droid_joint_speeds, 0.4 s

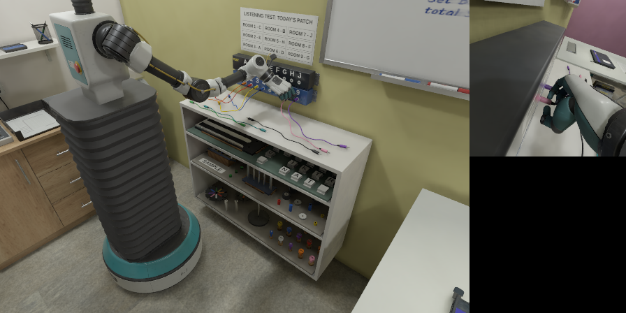R joints 42 10 54 -34 -72 96, 635 -448 956, 39 -10 -92, 0 -99 10, 7, tips 16 31 106, 18 62 108, 6 45 64, -10 43 57, -22 41 51. Torso joints 408. Base. Camera -460 -1154 1549, 58 57 -58, 68 -73 -3

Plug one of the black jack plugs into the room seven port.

[-0.04, 0.02, 0.15, 0.04, -0.09, -0.07, 0.92, 0.003, 0.006, 0.000, 0.001, -0.002, -0.002, 0.000, -0.001, 0.015, 0.000, -0.002, 0.010, 0.003, -0.005, 0.010, 0.000, -0.001, 0.000, -0.001]
